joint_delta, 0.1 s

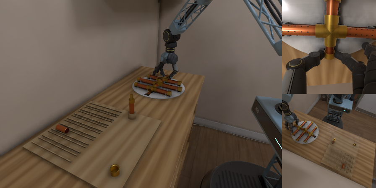R joints 23 36 -17 99 9 42 -28, 617 -434 32, 2 -12 -99, 97 -26 5, 23, tips 0 -23 176, 30 94 176, 0 24 178, -30 95 176. Torso joints 327. Base. Camera 498 631 437, 25 -85 -47, -96 -29 1

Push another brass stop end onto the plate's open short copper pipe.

R500500501501501498500501t500499500i500500500m500501500r500500500 B500500500
